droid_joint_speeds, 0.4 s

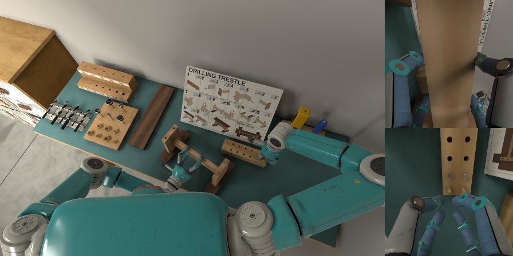R joints 62 94 -91 123 -98 58 -66, 319 -432 110, -1 0 -100, 33 -94 0, 19, tips 0 -16 123, 16 0 123, 0 16 123, -16 0 123. L joints 50 6 -106 94 -50 -75 -27, 344 -128 101, 79 -62 -3, 45 54 71, 78, tips 0 48 123, 44 0 123, 0 -43 122, -49 0 122. Torso joints 571. Base. Camera 28 -166 1025, 44 4 -90, -4 -100 -7

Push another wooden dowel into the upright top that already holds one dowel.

[-0.02, -0.02, -0.01, -0.03, -0.02, -0.02, 0.00, 0.84, 0.000, 0.000, 0.000, 0.000, 0.000, 0.000, 0.000, 0.000, 0.000, 0.000, 0.000, 0.000, 0.00, 0.00, 0.00, 0.00, 0.00, 0.00, 0.00, 0.50, 0.000, 0.000, 0.000, 0.000, 0.000, 0.000, 0.000, 0.000, 0.000, 0.000, 0.000, 0.000, 0.000, 0.000, 0.000, 0.000]
